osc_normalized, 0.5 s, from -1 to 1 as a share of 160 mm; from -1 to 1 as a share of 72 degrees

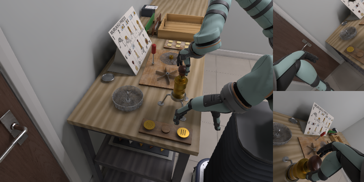R 443 -83 239, 0 0 -100, 50 -86 0, 56, tips 13 5 104, 17 74 106, 4 73 105. L 381 261 319, 0 0 -100, -100 0 0, 81, tips 13 10 103, 18 -89 104, 3 -90 105. Base. Camera 440 589 709, 22 -70 -68, -96 -28 -2

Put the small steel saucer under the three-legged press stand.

[0.254, 0.060, -0.065, 0.035, -0.037, 0.043, -1.00, -0.003, -0.095, -0.008, 0.001, 0.096, -0.005, -0.001, 0.110, 0.000, -0.002, 0.000, 0.001, 0.000, 0.000, 0.000, -1.00, 0.000, 0.000, 0.000, 0.000, 0.000, 0.000, 0.000, 0.000, 0.000, 0.000, 0.000, 0.000]
